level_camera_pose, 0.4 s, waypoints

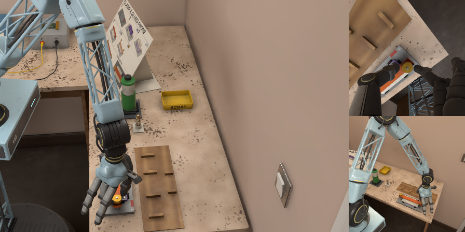R -145 1186 1012, 0 100 0, -63 0 -77, 35, tips 0 -31 176, 30 113 166, 0 28 177, -30 114 166. Camera 2114, 2 64 77, 100 -4 0
R464796503500600500437500423035t500500500i500500500m500500500r500500500

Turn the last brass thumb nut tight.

R464796503500600501514501401036i500511491r500510492
